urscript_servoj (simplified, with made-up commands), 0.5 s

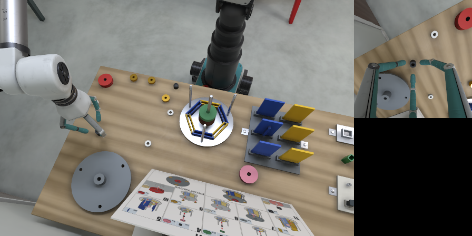R joints 109 47 -120 78 -76 74 76, 618 -286 47, 0 0 -100, -64 76 0, 45, tips 0 -30 199, 25 14 200, -24 14 200. Torso joints 290. Camera 782 75 738, -37 -17 -91, -35 94 -3
servoj([1.9087, 0.8258, -2.0889, 1.3652, -1.3301, 1.2869, 1.3309])
rq_move(189)
set_thumb([0.000, -0.030, 0.199])
set_index([0.025, 0.014, 0.200])
set_middle([-0.024, 0.014, 0.200])
set_torso([0.290])

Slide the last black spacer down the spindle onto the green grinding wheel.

servoj([1.8621, 0.8183, -2.0919, 1.3530, -1.3464, 1.2434, 1.3312])
rq_move(216)
set_thumb([0.000, -0.022, 0.199])
set_index([0.017, 0.009, 0.200])
set_middle([-0.014, 0.008, 0.200])
